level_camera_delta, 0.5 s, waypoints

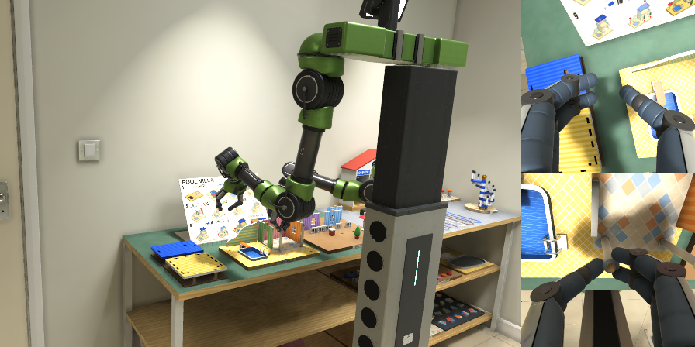R 114 561 1747, 8 99 7, 72 -10 68, 6, tips 0 -12 144, 12 12 146, -12 11 146. L -117 474 1712, -33 87 37, 93 24 28, 24, tips 0 21 145, 12 -20 146, -12 -19 146. Base. Camera 680, 1 19 98, 100 -5 0

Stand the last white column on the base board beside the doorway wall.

R500504500500500500494t500511495i500489495m500491496 L494511492496496491501t500500500i500500500m500500500 B500500500
